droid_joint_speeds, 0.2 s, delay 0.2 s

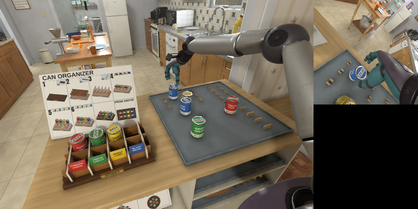R joints 13 55 36 53 -30 43 2, 779 73 139, 0 0 -100, 97 25 0, 68, tips 15 5 124, 24 88 125, 6 89 125, -10 40 66, -21 39 60. Torso joints 673. Base. Camera 32 382 528, 79 -22 -57, -30 -95 -5

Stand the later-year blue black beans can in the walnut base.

[0.00, 0.00, 0.00, 0.00, 0.00, 0.00, 0.00, 0.29, 0.000, 0.000, 0.000, 0.000, 0.000, 0.000, 0.000, 0.000, 0.000, 0.000, 0.000, 0.000, 0.000, 0.000, 0.000, 0.000, 0.000, 0.000, 0.00]
